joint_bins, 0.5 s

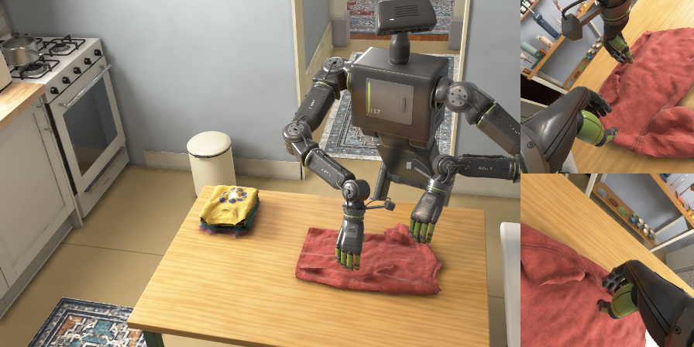R joints 74 2 -92 69 52 -67 61, 538 88 57, -15 -4 -99, 96 25 -16, 26, tips 15 26 125, 21 67 126, 4 68 125, -12 67 122, -27 69 110. L joints 26 64 -43 137 34 -74 54, 383 226 99, -1 -1 -100, -99 14 1, 30, tips 15 -24 125, 21 -69 125, 4 -69 125, -13 -70 121, -27 -72 109. Torso joints 441. Base. Camera 1804 674 1352, -67 -48 -56, -53 84 -9

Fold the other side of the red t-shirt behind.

134 185 123 223 97 98 191 69 128 128 128 128 128 128 128 128 128 128 128 128 128 128 128 127 141 125 123 151 163 86 80 128 128 128 128 128 128 128 128 128 128 128 128 128 128 128 127 128 128 128
